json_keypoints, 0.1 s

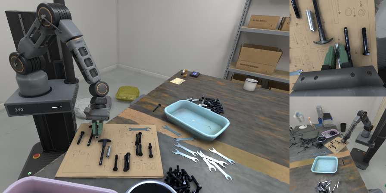R 380 323 42, 48 -9 -87, -20 -98 -1, 13. Camera 998 359 540, -85 24 -46, 24 97 6
{"arm": {"points": [322.4, 333.9, 146.4, 383.8, 339.3, 42.2, 377.2, 307.1, 41.8]}}

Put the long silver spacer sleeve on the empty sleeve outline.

{"arm": {"points": [322.3, 333.0, 137.3, 382.5, 332.1, 33.0, 378.4, 312.6, 32.7]}}
